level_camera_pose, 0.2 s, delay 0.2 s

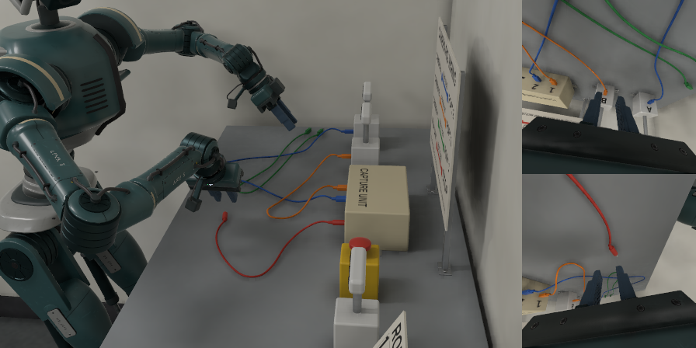R -110 664 1286, 16 79 59, -97 2 24, 26. L 47 603 1558, 60 79 -11, 17 0 98, 26. Base. Camera 1587, -2 43 90, 100 5 0
R473666572516579559403502524026 L512651640560579489517500598026 B500500500

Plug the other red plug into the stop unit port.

R469675573508579561401502511026
